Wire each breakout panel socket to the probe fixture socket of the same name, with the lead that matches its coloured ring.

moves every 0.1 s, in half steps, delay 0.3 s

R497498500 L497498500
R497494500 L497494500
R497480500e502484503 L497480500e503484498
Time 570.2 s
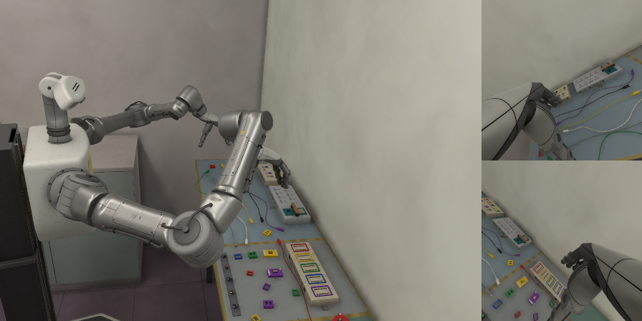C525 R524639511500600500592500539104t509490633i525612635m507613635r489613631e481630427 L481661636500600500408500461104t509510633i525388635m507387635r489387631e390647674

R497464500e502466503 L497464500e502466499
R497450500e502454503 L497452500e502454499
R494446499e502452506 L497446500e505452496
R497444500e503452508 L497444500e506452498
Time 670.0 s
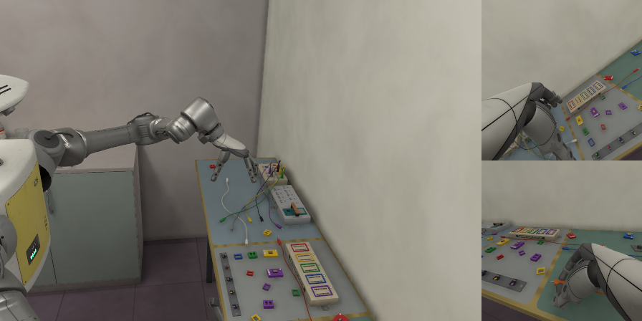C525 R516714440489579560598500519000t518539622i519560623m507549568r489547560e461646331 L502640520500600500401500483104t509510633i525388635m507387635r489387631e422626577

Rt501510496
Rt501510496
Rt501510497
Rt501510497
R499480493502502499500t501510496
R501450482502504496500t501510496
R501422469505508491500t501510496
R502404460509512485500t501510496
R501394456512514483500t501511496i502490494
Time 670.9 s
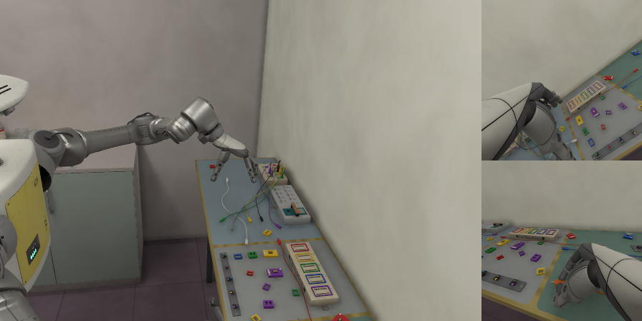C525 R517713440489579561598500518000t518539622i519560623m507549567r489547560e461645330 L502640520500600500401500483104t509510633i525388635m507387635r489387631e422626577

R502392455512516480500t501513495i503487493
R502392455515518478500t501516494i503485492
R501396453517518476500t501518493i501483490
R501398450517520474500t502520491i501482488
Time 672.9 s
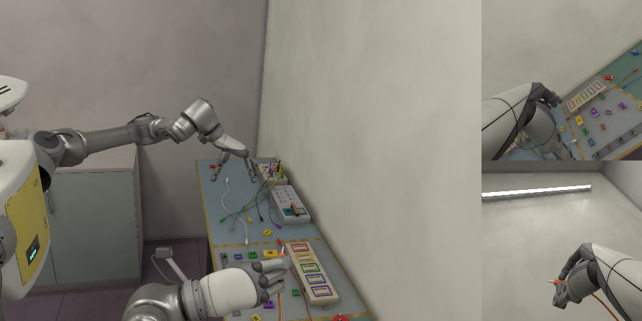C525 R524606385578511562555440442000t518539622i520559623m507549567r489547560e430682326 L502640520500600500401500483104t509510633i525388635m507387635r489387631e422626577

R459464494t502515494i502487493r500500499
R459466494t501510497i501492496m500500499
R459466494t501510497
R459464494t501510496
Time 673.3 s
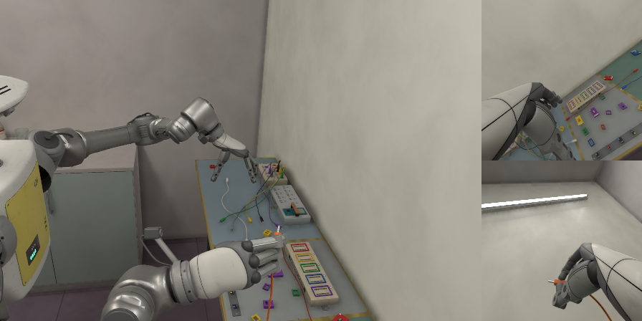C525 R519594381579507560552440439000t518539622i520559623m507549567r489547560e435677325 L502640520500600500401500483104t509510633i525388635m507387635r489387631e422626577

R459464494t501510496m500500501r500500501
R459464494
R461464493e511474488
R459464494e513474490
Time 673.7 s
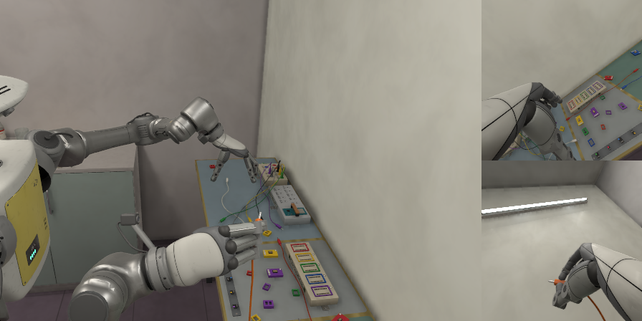C525 R510586380580507560551440439000t518539622i519560623m507549567r489547559e436670320 L502640520500600500401500483104t509510633i525388635m507387635r489387631e422626577

R459464494
R468472495
hold
hold
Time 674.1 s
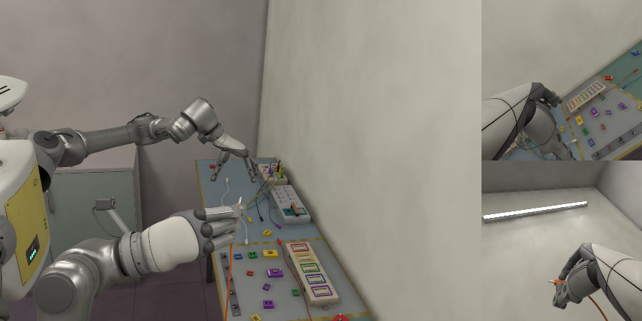C525 R501578378580507560551440439000t518539622i519560623m507549568r489547560e438663317 L502640520500600500401500483104t509510633i525388635m507387635r489387631e422626577

hold
hold
R496498501
hold
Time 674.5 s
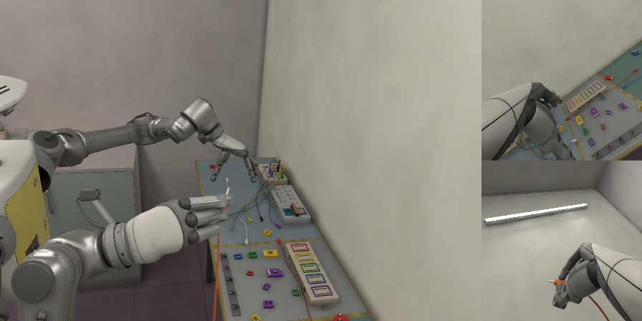C525 R498576378579507560551440439000t518539622i519560623m507549568r489547560e439662316 L501640520500600500401500483104t509510633i525388635m507387635r489387631e422626577

hold
hold
B502504502
B504510505
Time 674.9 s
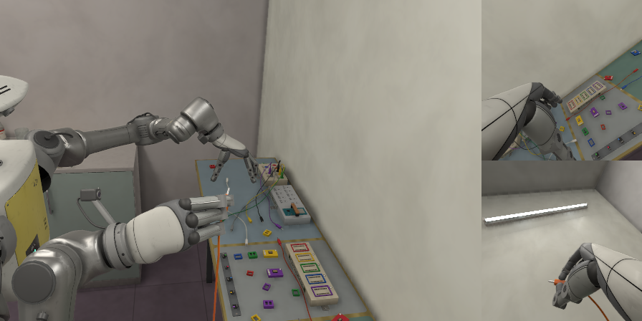C525 R498576378579507560551440439000t518539622i519560623m507549568r489547560e439662316 L502640520500600500401500483104t509510633i525388635m507387635r489387631e422626577

B506516508
B508522511
B511528515
B513534518
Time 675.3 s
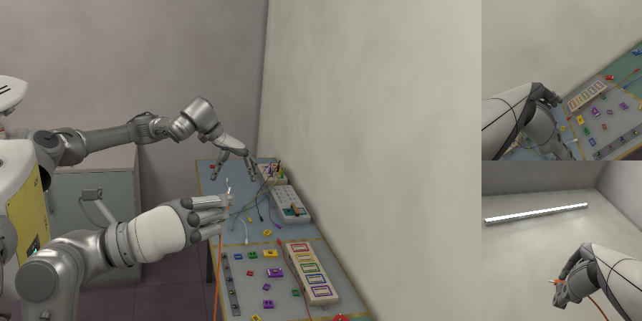C525 R499576379579506561552440439000t518539622i519560623m507549568r489547560e440662319 L501640522500600500402500482104t509510633i525388635m507387635r489387631e422626580

B514538520
B516543522
B518548524
B520553527
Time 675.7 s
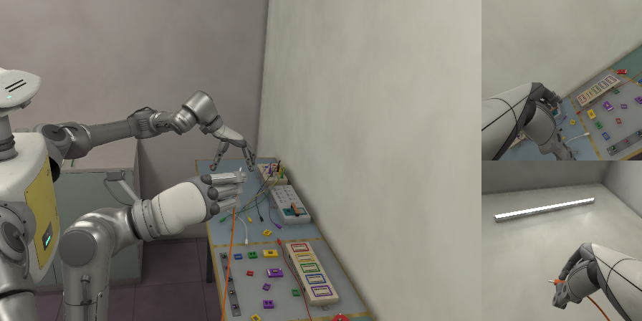C525 R505576403576507565555440442000t518539622i519560623m507549568r489547560e450662341 L500640545500600500403500477104t509510633i525388635m507387635r489387631e416626601

B521556529
B522559531
B522562532
B523565534
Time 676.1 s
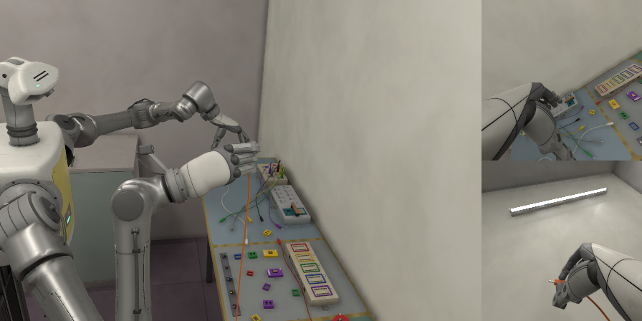C525 R510576432571507570559440446000t518539622i519560623m507549568r489547560e459662364 L496640573500600500404500471104t509510633i525388635m507387635r489387631e410626621

B524567534
B525568535
B525568535
B525568535
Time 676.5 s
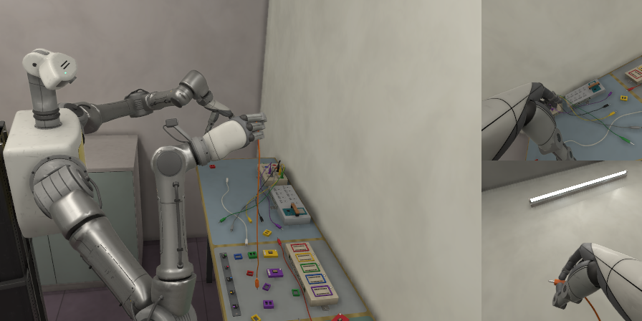C525 R515576482563507577564440453000t518539622i519560623m507549568r489547560e472662413 L485640621500600500408500460104t509510633i525388635m507387635r489387631e392626663

B524567535
B524566535
B524565534
B523563532
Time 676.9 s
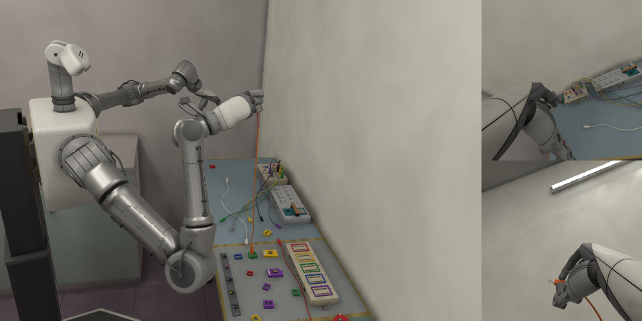C525 R515576525556507583568440459000t518539622i519560623m507549568r489547560e478662447 L472640660500600500412500452104t509510633i525388635m507387635r489387631e378626689

B522560531
B521557529
B519554528
B518549525
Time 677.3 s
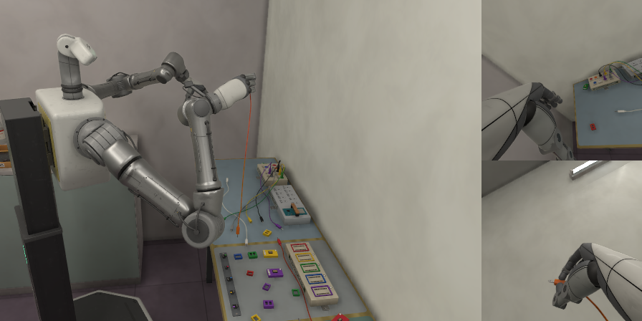C525 R510576571547507588572440466000t518539622i519560623m507549568r489547560e481662489 L453640701500600500418500443104t509510633i525388635m507387635r489387631e357626720

B517544523
B515539521
B513534518
B511529515
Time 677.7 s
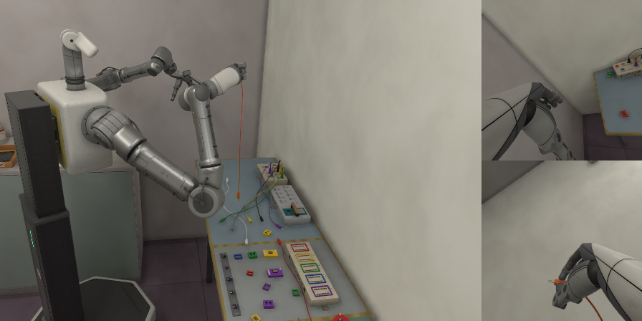C525 R500576612538507592575440473000t518539622i519560623m507549568r489547560e480662532 L432640737500600500423500436104t509510633i525388635m507387635r489387631e333626749

B509523512
B506517509
B504511505
hold
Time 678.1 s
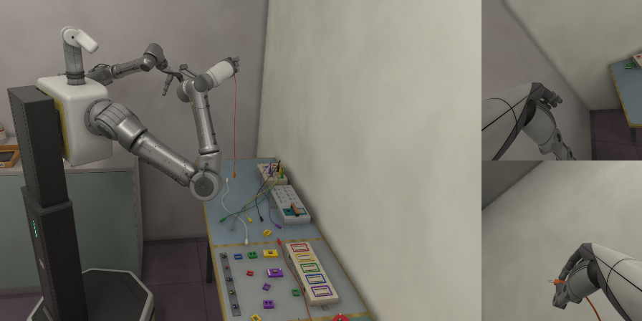C525 R495576633534507594576440477000t518539622i519560623m507549568r489547560e478662548 L420640754500600500426500432104t509510633i525388635m507387635r489387631e323626759

hold
hold
Rt501510496
Rt501510496
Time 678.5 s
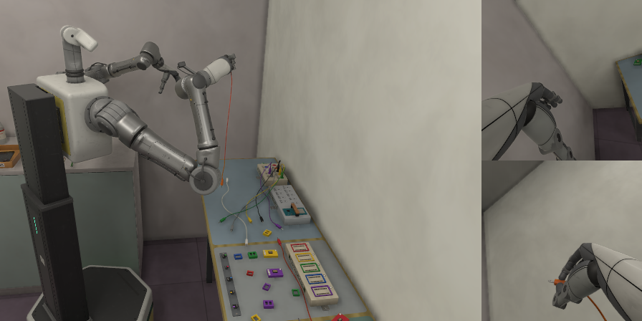C525 R492576641532507594577440478000t518539622i519560623m507549568r489547560e477662556 L415640761500600500428500431104t509510633i525388635m507387635r489387631e318626763

Rt500510496
Rt500510496
Rt500510496
Rt500510496
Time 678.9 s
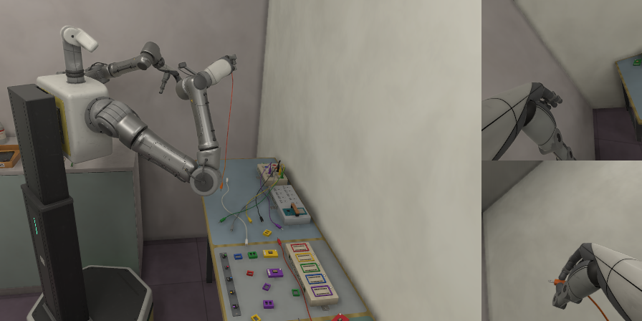C525 R493576640532507594577440478000t518539622i519560623m507549568r489547560e477662556 L416640760500600500428500431104t509510633i525388635m507387635r489387631e318626763

Rt500510496
Rt500510496
Rt500510496
Rt500510496
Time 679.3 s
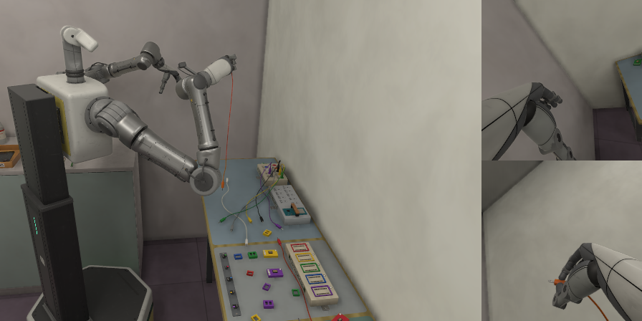C525 R493576640532507594577440478000t518539622i519560623m507549568r489547560e477662556 L416640760500600500428500431104t509510633i525388635m507387635r489387631e318626763

Rt500510496
Rt500510496
Rt500510496
Rt500510496
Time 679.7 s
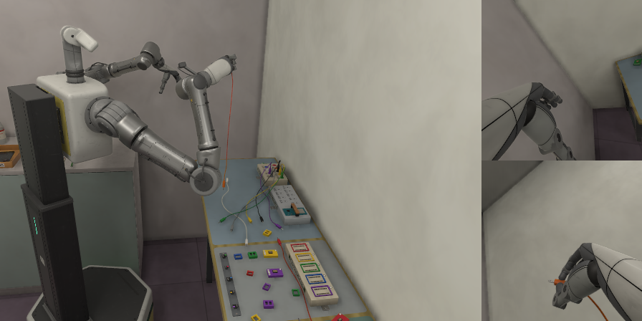C525 R493576640532507594577440478000t518539622i519560623m507549568r489547560e477662556 L416640760500600500428500431104t509510633i525388635m507387635r489387631e318626763

Rt500510496
Rt500510496
Rt500510496
Rt500510496
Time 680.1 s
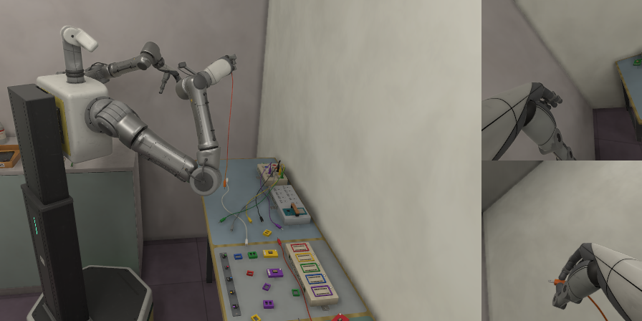C525 R493576640532507594577440478000t518539622i519560623m507549568r489547560e477662556 L416640760500600500428500431104t509510633i525388635m507387635r489387631e318626763

Rt500510496
Rt500510496
Rt500510496
Rt500510496
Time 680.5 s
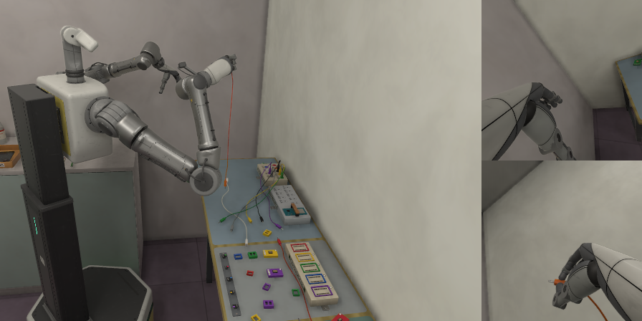C525 R493576640532507594577440478000t518539622i519560623m507549568r489547560e477662556 L416640760500600500428500431104t509510633i525388635m507387635r489387631e318626763

Rt500510496
Rt500510496
Rt500510496
Rt500510496
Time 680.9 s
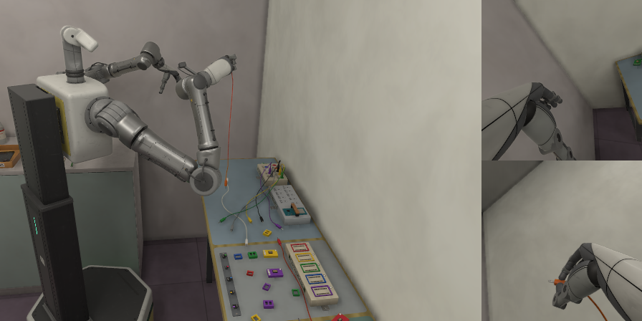C525 R493576640532507594577440478000t518539622i519560623m507549568r489547560e477662556 L416640760500600500428500431104t509510633i525388635m507387635r489387631e318626763

Rt500510496
Rt500510496
Rt500510496
Rt500510496
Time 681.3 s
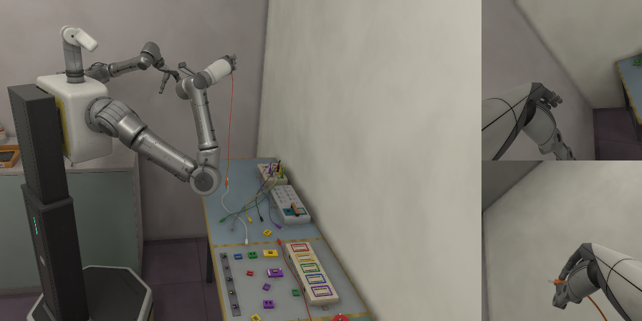C525 R493576640532507594577440478000t518539622i519560623m507549568r489547560e477662556 L416640760500600500428500431104t509510633i525388635m507387635r489387631e318626763

Rt500510496
Rt500510496
Rt500510496
Rt500510496
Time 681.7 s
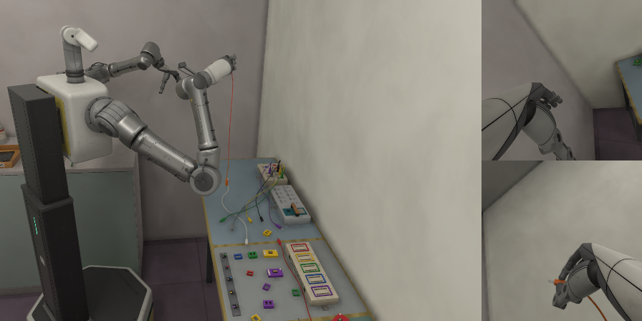C525 R493576640532507594577440478000t518539622i519560623m507549568r489547560e477662556 L416640760500600500428500431104t509510633i525388635m507387635r489387631e318626763

Rt500510496
Rt500510496
Rt500510496
Rt500510496
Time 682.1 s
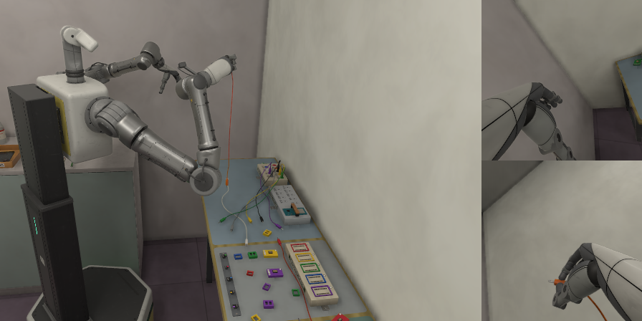C525 R493576640532507594577440478000t518539622i519560623m507549568r489547560e477662556 L416640760500600500428500431104t509510633i525388635m507387635r489387631e318626763

Rt500510496
Rt500510496
Rt500510496
Rt500510496
R493502485497500500500t500510496
R484512457493500498500t500510496
R477530432486502496500t500510496
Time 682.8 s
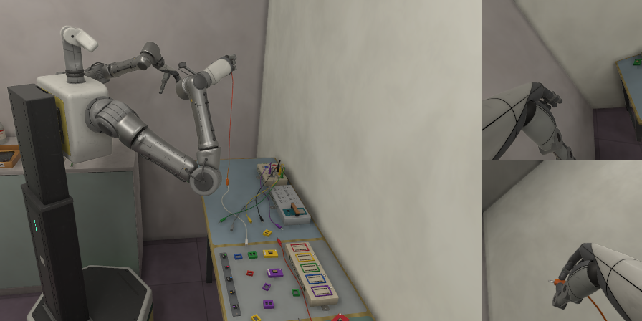C525 R493576640532507594577440478000t518539622i519560623m507549568r489547560e477662556 L416640760500600500428500431104t509510633i525388635m507387635r489387631e318626763

R476552422478502495500t500511496i501490495e439532408
R485572436471500492500t501514495i502488494e425544412
R497592467467502490500t501516493i503486492e422548427
R507602499464502490500t501518492i503484491e432538444
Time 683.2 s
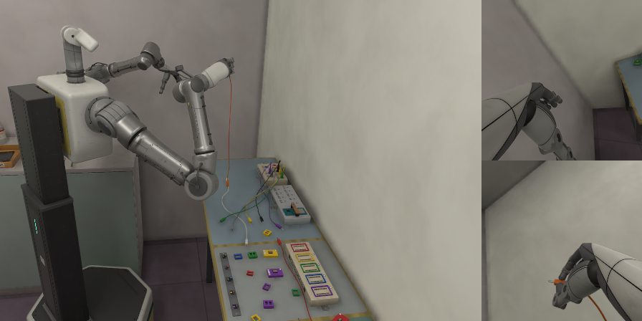C525 R490580632533512594576438481000t518539622i519560623m507549568r489547560e473663546 L416640760500600500428500431104t509510633i525388635m507387635r489387631e318626763

R515602522461502490500t501517492e451518457
R518598529459502490500t501513495i501488494e470500465
R516594530456502489500t501515494i501486493e486488473
R519590533456504489500t501518493i501484491
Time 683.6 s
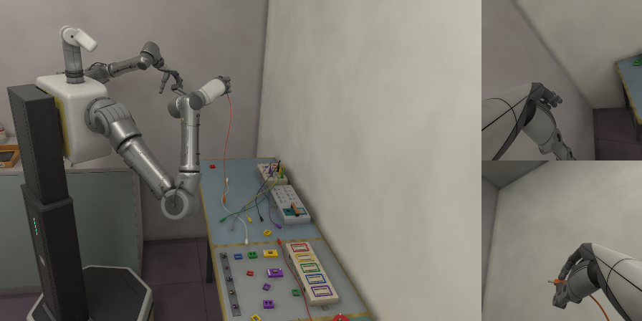C525 R490603625537534587571429498000t518540621i521560623m507549568r489547560e454673527 L416640760500600500428500431104t509510633i525388635m507387635r489387631e318626763

R523588538456504489500t502520491i499482489
R528582542454504488500t503522489i498481487
R533576548453504489500t502522489
R539568553453504489500t502522489e561458538
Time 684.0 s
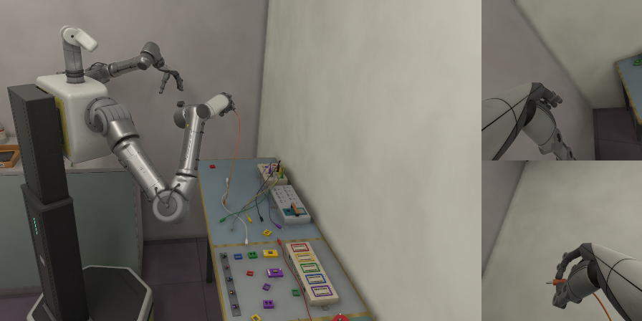C525 R494622630542554573565426517000t518540622i526559623m507549568r489547560e452671523 L416640760500600500428500431104t509510633i525388635m507387635r489387631e318626763

R546560558453502489500t502522489e566462557
R553554563453504489500t502522489
R556546568454504488500t502522489
R558540569454504488500t502522489e563474596
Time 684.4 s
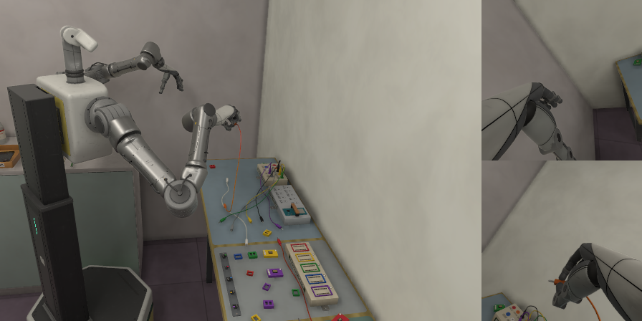C525 R503641640549572550560431541000t518539622i519560623m507549568r489547560e461663527 L416640760500600500428500431104t509510633i525388635m507387635r489387631e318626763

R560538572454502488500t502522489e558468599
R561538574456502489500t502522489e559442596
R563538573457504488500t502522489e555428595
R566540573459504487500t502522489e547428601
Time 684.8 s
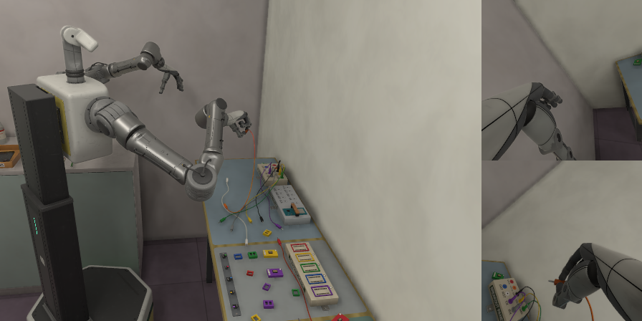C525 R516653653556580521556444561000t518539622i519560623m507549568r489547560e475657544 L416640760500600500428500431104t509510633i525388635m507387635r489387631e318626763

R567542575460502488500t502522489e536438609
R568542576464502490500t502522489e526440617
R568546579465502492500t502522489e518436626
R568550576467502490500t502522489e508438632
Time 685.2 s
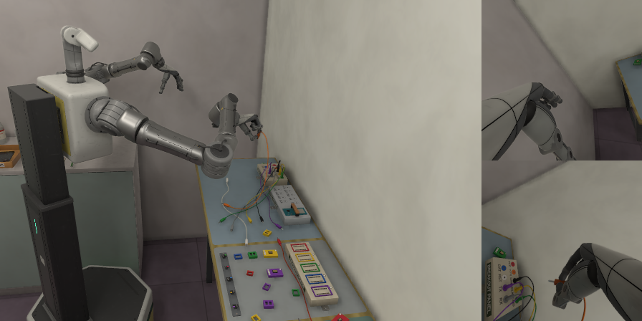C525 R530663668563577493553463576000t518539622i519560623m507549568r489547560e487643565 L416640760500600500428500431104t509510633i525388635m507387635r489387631e318626763

R567556575473502491500t502522489e494452640
R559562565479500493500t502522489e482468629
R542568546486500496500t502522489e476486611
R524562527495500497500t502522489e476498583
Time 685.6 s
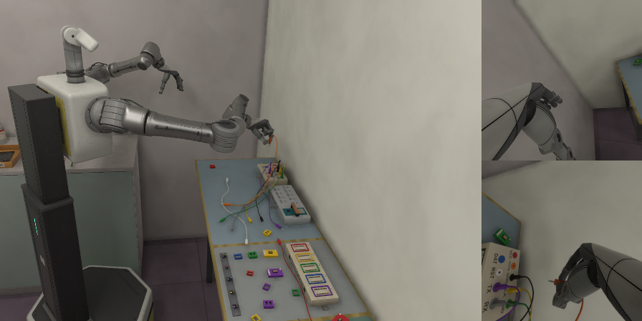C525 R546675684568567471553482583000t518539622i519560623m507549568r489547560e491630590 L416640760500600500428500431104t509510633i525388635m507387635r489387631e318626763

R510544513t502522489e483502552
R502526503t502522489e489500534
R498518501t502521490i504481488e491504525
R497512500500500500500t501515493i503486492m500500499r500500499e492506516
